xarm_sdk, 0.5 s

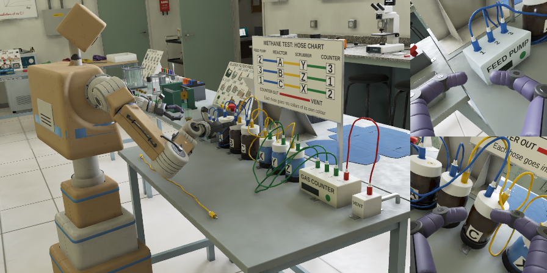R 536 -232 158, 96 25 -13, 28 -91 31, 27, tips 0 -22 130, 0 22 130. L 594 219 121, 78 -55 -30, -62 -74 -28, 26, tips 0 22 130, 0 -21 131. Base. Camera -520 -1652 629, 53 80 -28, 82 -57 -7
right.set_servo_cartesian([535.9, -231.9, 158.3, 113.4, -70.3, 82.7])
right.set_gripper_position(179)
right.move_thumb(0.0, -21.6, 129.8)
right.move_index(0.0, 21.6, 130.1)
left.set_servo_cartesian([594.1, 218.9, 120.6, -137.2, -66.1, -80.2])
left.set_gripper_position(177)
left.move_thumb(0.0, 21.5, 130.1)
left.move_index(0.0, -21.4, 131.0)
base.move(0.0, 0.0, 0.0)

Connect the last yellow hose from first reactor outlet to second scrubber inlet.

right.set_servo_cartesian([508.6, -240.9, 154.8, 124.9, -60.7, 92.5])
right.set_gripper_position(181)
right.move_thumb(0.0, -22.5, 129.8)
right.move_index(0.0, 21.4, 130.1)
left.set_servo_cartesian([561.8, 248.6, 130.4, -144.3, -54.1, -85.4])
left.move_thumb(0.0, 22.2, 129.8)
left.move_index(0.0, -21.5, 130.9)
